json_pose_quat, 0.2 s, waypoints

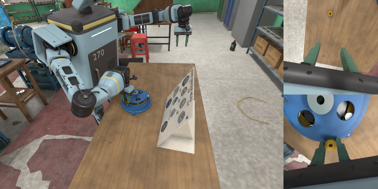R 266 -74 86, 0 0 -100, 99 -12 0, 27. L 462 375 319, 0 0 -100, -93 -37 0, 50. Base. Camera 773 -692 745, -42 67 -62, 87 49 -6
{"right": {"position": [0.266, -0.074, 0.086], "rotation": [0.001, 0.749, 0.663, 0.000], "gripper": 0.027}, "left": {"position": [0.462, 0.375, 0.319], "rotation": [0.000, -0.829, 0.559, 0.001], "gripper": 0.050}, "base": [0.000, 0.000, 0.000]}

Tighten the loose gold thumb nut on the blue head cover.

{"right": {"position": [0.267, -0.074, 0.087], "rotation": [-0.003, 0.894, 0.449, 0.001], "gripper": 0.000}}
